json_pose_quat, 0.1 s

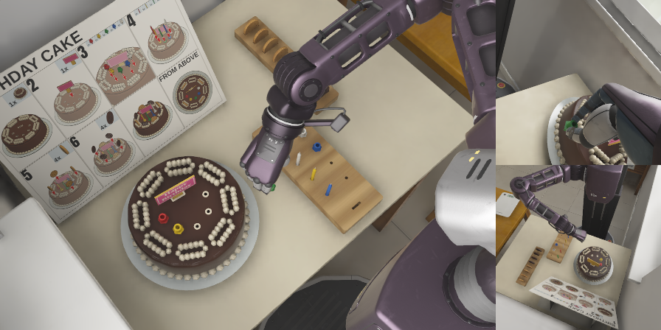R 345 -39 161, -1 3 -100, -24 97 4, 2, tips 12 28 104, 13 47 106, 6 38 52, -9 35 47, -18 35 43. Base. Camera 140 213 991, 28 -28 -92, -72 -70 -1
{"arm": {"position": [0.345, -0.039, 0.161], "rotation": [0.004, 0.121, -0.992, -0.017], "gripper": 0.002, "thumb": [0.012, 0.028, 0.104], "index": [0.013, 0.047, 0.106], "middle": [0.006, 0.038, 0.052], "ring": [-0.009, 0.035, 0.047], "little": [-0.018, 0.035, 0.043]}, "base": [0.000, 0.000, 0.000]}

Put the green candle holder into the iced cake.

{"arm": {"position": [0.370, 0.018, 0.162], "rotation": [0.001, 0.108, -0.994, -0.020], "gripper": 0.000, "thumb": [0.014, 0.040, 0.100], "index": [0.015, 0.035, 0.101], "middle": [0.006, 0.038, 0.053]}}
